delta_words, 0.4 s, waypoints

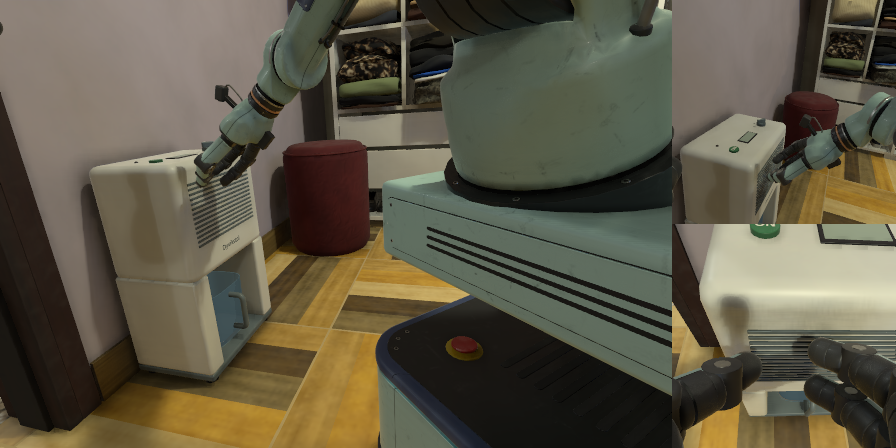R -250 110 717, -68 68 27, 35 -2 94, 32, tips 0 -28 176, 15 27 178, -15 26 178. L -256 -133 402, 0 7 100, 99 -16 1, 152, tips 0 92 177, 15 -91 178, -15 -91 178. Camera 579, -2 30 95, 100 7 0

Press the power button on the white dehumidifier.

R left 41 up 82 near 10 tipaway 1 tipright 1 open 1t500500500i500500500m500500499 L right 0 tipaway 0
